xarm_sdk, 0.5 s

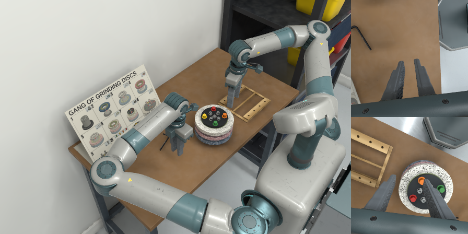R 460 -302 190, 0 0 -100, -19 98 0, 60. L 493 40 147, 0 0 -100, -100 7 0, 22. Base. Camera -75 694 1275, 45 -51 -73, -77 -64 -2
right.set_servo_cartesian([459.9, -301.6, 189.6, 180.0, 0.3, -169.1])
right.set_gripper_position(401)
left.set_servo_cartesian([493.2, 39.7, 146.8, 179.9, -0.1, -94.2])
left.set_gripper_position(145)
base.move(0.0, 0.0, 0.0)

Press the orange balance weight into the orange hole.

right.set_servo_cartesian([438.9, -394.3, 216.9, 180.1, 0.1, -169.2])
left.set_servo_cartesian([493.1, 38.6, 146.9, 179.9, -0.1, -94.2])
